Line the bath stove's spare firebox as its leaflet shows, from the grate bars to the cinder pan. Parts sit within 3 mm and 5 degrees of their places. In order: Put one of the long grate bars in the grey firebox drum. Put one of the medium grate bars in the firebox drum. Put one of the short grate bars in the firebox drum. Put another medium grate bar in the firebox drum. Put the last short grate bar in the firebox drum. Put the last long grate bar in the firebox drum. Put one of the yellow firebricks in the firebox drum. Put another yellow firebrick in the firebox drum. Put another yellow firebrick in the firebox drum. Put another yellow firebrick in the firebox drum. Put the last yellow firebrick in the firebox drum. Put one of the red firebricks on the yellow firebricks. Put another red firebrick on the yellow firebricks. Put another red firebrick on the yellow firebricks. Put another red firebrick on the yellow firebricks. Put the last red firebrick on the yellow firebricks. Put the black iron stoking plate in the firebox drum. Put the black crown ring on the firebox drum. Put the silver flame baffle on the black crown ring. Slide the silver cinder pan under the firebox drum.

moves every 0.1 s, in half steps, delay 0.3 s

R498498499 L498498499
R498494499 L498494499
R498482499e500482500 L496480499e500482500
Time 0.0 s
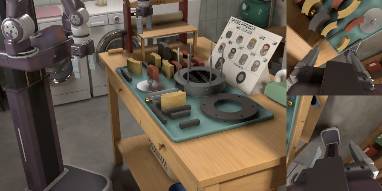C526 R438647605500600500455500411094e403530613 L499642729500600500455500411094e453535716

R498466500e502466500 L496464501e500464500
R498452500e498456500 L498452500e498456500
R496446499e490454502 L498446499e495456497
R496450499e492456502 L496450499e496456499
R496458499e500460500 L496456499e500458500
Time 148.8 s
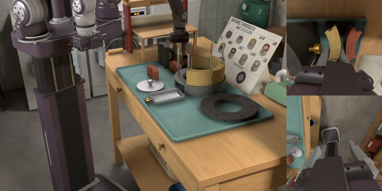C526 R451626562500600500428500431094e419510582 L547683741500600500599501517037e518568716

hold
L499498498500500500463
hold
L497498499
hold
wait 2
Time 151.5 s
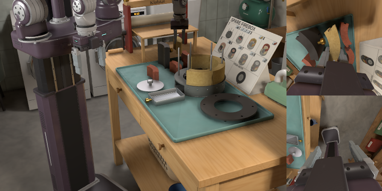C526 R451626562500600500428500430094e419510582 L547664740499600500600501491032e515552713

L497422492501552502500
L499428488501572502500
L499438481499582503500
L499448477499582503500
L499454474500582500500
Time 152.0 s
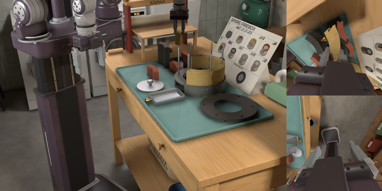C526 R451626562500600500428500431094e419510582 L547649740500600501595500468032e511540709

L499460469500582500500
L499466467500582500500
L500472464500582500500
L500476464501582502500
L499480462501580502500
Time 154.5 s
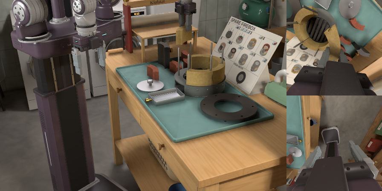C526 R451626561500600500428500430094e419510582 L549629686501600501435500576032e507518676

hold
L497496499
L497496499
hold
hold
hold
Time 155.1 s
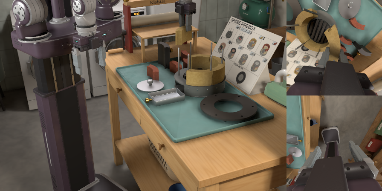C526 R451626561500600500428500431094e419510582 L549629686501600501437500578032e507518676

L497502499498498501500
L497510499497498499500
L496514501
L494514499
L496514498
L497518499
L497534499
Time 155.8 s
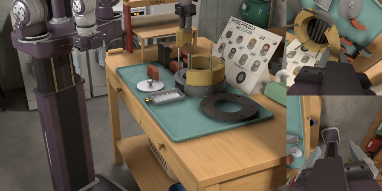C526 R451626561500600500428500430094e419510582 L549632686501600500436501577032e508519676

L494552499
L496566498
L497576499
L496580498
L495578496
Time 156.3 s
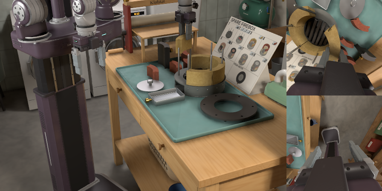C526 R451626561500600500428500430094e419510582 L549642686501600499436501577032e514525678

L495564496
L495548496
L495530496
L495514496
L495504496
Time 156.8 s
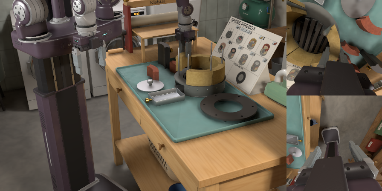C526 R452626562500600500428500430094e419510582 L549664686501600500437501577031e524542680

hold
hold
hold
L496502498500498500514
L496498498
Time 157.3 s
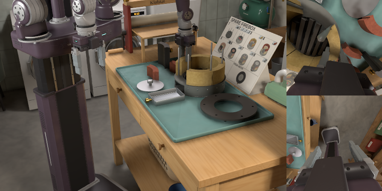C526 R451626562500600500428500431094e419510582 L549668686501600499437501577031e526546681

L497496499
hold
hold
hold
hold
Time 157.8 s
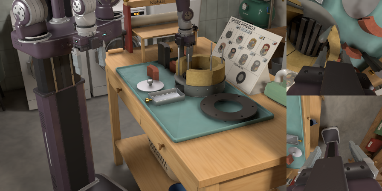C526 R451626561500600500428500431094e419510582 L549668685500600499436501577045e526546681

L498496501
hold
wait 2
L496484501
L497466499
L498438501
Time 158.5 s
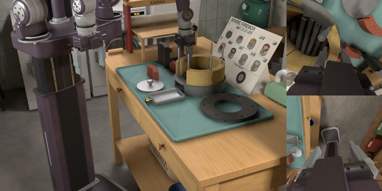C526 R451626561500600500428500430094e419510582 L549668686501600499436501577045e526546681

L498414501
L498398501
L500398507500498500500
L506424542500480500500
L513456580499462503500
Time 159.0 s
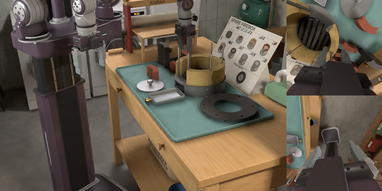C526 R451626561500600500428500430094e419510582 L549653686501600499436501577045e520535680

L517486601499446503500
R499498503 L517512604501434502500
L513546588501426502500
L508572567502424499500
L504592545502424499500
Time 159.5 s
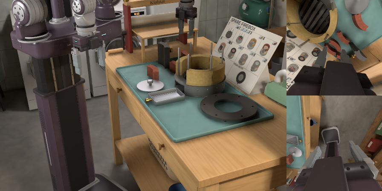C526 R451626561500600500428500431094e419510582 L552640703501600499415501552045e513527686

L502600528503428501500
L501598516503440501500
L500590507502452499500
L498566504502470499500
L498540501502484499500
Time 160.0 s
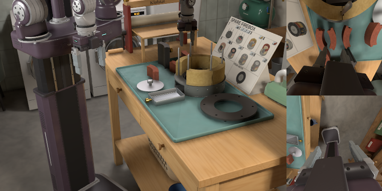C526 R451626562500600500428500431094e419510582 L555662717499600499401499486045e520545699

L497518499
hold
hold
hold
L501510494
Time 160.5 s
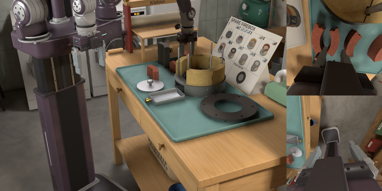C526 R451626562500600500428500430094e419510582 L555675718500600500406500467045e524558701

L504524488501500497500
L503540486
L502548489
L501542494
L499530498
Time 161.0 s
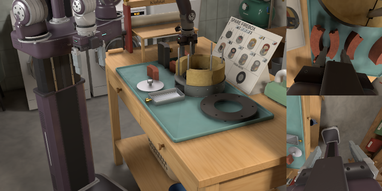C526 R451626562500600500428500430094e419510582 L556679717501600500406501467045e525560701

L497514499
L497502499
hold
hold
L497498499500500500460
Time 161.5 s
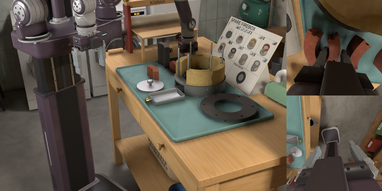C526 R451626562500600500428500430094e419510582 L556688716501600500406501467045e527569701

L497498499500500500460
L497498499500500500469
L497498499
hold
hold
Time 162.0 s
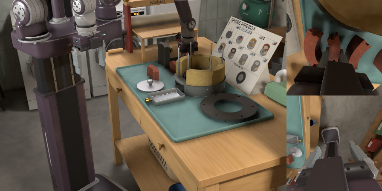C526 R451626562500600500428500430094e419510582 L556688716501600500406501467030e527569701

L497488499
L497476499
L500454500
L500436500
L497430499500496500500
L497432499500494500500
L499448498500494500500
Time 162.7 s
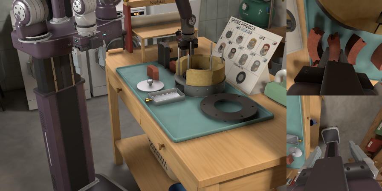C526 R451626562500600500428500430094e419510582 L556682716501600500406501467031e526565700

L499468498500494500500
L500484500
hold
hold
hold
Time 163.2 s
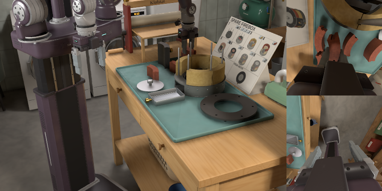C526 R451626562500600500428500430094e419510582 L556669715501600500407501462031e524553699

L496480498
L496462498
L497434499500498500500
L498410497500492500500
L499396484500484500500
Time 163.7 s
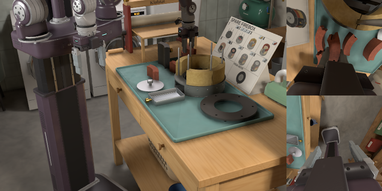C526 R451626562500600500428500431094e419510582 L556666715501600500407501462031e523551698

L498396468498476501500
L500406447498468501500
L503420426498464501500
L505442407498460501500
L505462396498458501500
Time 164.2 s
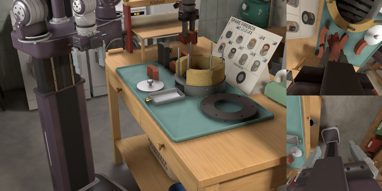C526 R451626562500600500428500431094e419510582 L556642710501600500414501449031e516534692

L504480391498456501500
L505490388499456498500
L504496387499456498500
L504496387497458499500
L502500388497462499500
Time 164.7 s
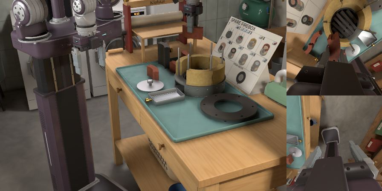C526 R451626561500600500428500430094e419510582 L558632684500600501440501420031e512523676

L502502388497464499500
L504502394497470499500
L503504404497476499500
L499506431498484501500
L499506460499492498500
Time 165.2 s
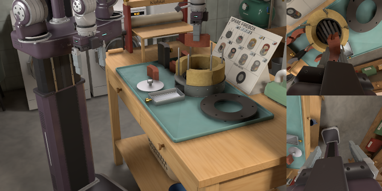C526 R451626561500600500428500430094e419510582 L560632653501600501473501404030e513523660

L498504482499496498500
L497500495
hold
hold
hold
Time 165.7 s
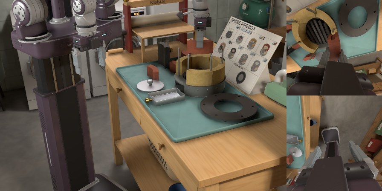C526 R451626561500600500428500430094e419510582 L560635640501600500484500401030e515526652

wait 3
L498502501
L499510503
L497514502
L496514501
L497516499
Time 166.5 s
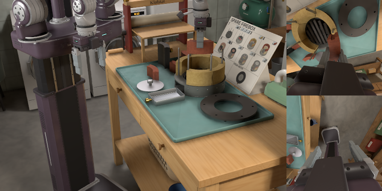C526 R451626562500600500428500430094e419510582 L560635640501600500484500401030e515526651

L496520501
L496538501
L496556501
L497558499500500500500
L497550499
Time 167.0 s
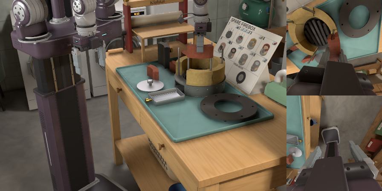C526 R451626561500600500428500430094e419510582 L561641640501600500484500401030e518530651

L496534501
L496516501
hold
hold
L497496499
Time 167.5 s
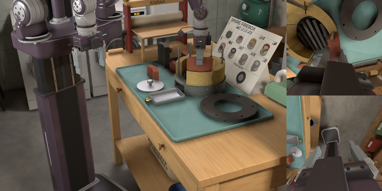C526 R452626561500600500428500430094e419510582 L561656640500600500484500401030e524540650

hold
L497498499500500500515
hold
hold
hold
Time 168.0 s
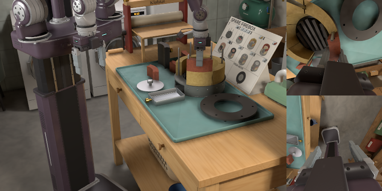C526 R451626562500600500428500430094e419510582 L561656640500600500484500401035e525540649

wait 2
L498484501
L497466502
L493442507500502500500
L486428514500504500500
L463446542500510500500
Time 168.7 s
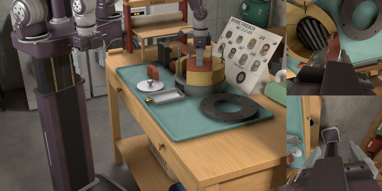C526 R451626561500600500428500430094e419510582 L561654640500600500483500401045e524540650

L440472569500520500500
L429488581501526502500
L426494583501530502500
L427498582501534502500
L426500581501538502500
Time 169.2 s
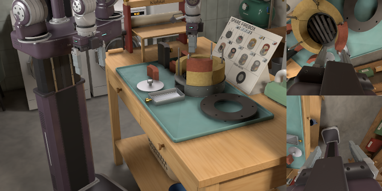C526 R451626561500600500428500430094e419510582 L552642651501600500472500404045e516527656

Re498500501 L425504582501540502500e481484551
L425508582501542502500
L427518582501542502500
L428528579503542501500
L432538574503540501500
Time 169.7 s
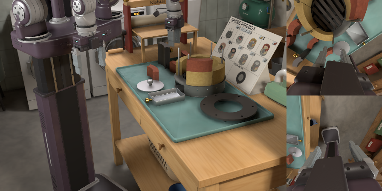C526 R451626561500600500428500431094e419510582 L533643674501600499441499419045e508521670

L436550569501538502500
L445568561503536501500
L453582548502532499500e521574575
L465586531500528500500e527582566
Re500502500 L480580521502522499500e519582543
